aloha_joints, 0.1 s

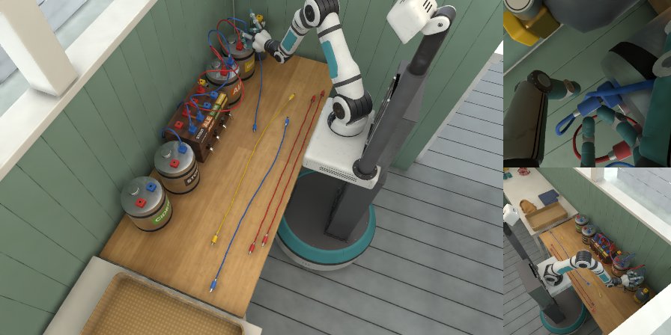R joints 38 42 114 -16 -60 -84, 653 -394 226, 91 -41 -12, 41 91 -1, 38, tips 0 -27 143, 116 -38 126, 10 20 140, -16 26 142, -101 -32 140. Torso joints 667. Base. Camera 65 958 1395, 20 -47 -86, -92 -38 0
[0.671, 0.735, 1.985, -0.285, -1.047, -1.461, 0.24, 0.000, -0.027, 0.143, 0.116, -0.038, 0.126, 0.010, 0.020, 0.140, -0.016, 0.026, 0.142, -0.101, -0.032, 0.140, 0.667, 0.000, 0.000, 0.000]

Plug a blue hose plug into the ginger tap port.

[0.661, 0.737, 1.987, -0.264, -1.048, -1.468, 0.28, 0.000, -0.023, 0.145, 0.117, -0.038, 0.125, 0.020, 0.035, 0.145, -0.016, 0.026, 0.142, -0.101, -0.032, 0.140, 0.667, 0.000, 0.000, 0.001]
